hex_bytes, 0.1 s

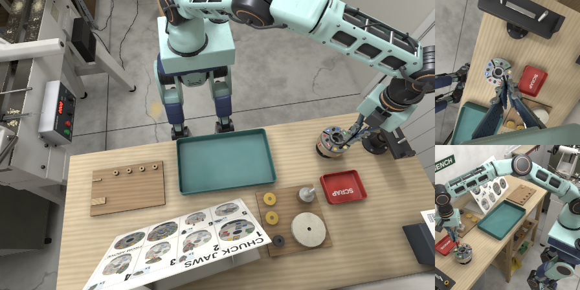R 393 640 312, 0 100 -1, 71 0 -71, 4. Base. Camera 809, -2 91 41, 100 2 0

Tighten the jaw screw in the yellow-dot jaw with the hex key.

803805800807801A8AFFF800800800
